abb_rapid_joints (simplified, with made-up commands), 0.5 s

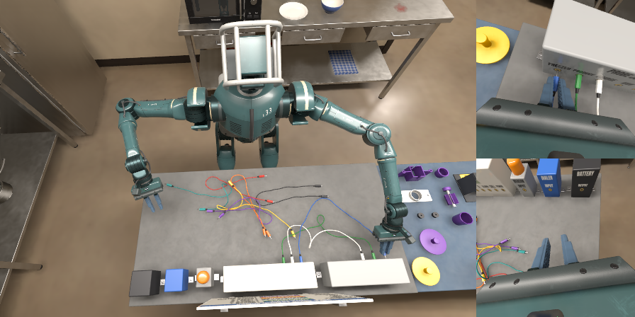R joints 118 105 -115 124 -96 56 3, 412 -412 176, 61 19 -77, 29 -96 0, 23. L joints 89 60 -116 58 -67 28 -10, 626 531 57, 63 -1 -78, 1 -100 2, 11. Torso joints 369. Base. Camera 702 -68 1159, -45 1 -89, 6 100 -2
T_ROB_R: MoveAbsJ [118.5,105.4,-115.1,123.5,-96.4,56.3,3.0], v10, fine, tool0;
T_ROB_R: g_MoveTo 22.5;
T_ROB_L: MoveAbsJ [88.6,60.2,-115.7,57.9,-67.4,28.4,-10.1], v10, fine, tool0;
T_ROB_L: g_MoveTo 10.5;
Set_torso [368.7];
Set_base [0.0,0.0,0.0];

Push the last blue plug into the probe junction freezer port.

T_ROB_R: MoveAbsJ [118.5,105.1,-115.2,123.4,-96.4,56.2,3.1], v10, fine, tool0;
T_ROB_L: MoveAbsJ [85.9,55.5,-112.2,49.7,-63.4,30.9,-15.0], v80, fine, tool0;
T_ROB_L: g_MoveTo 0.0;
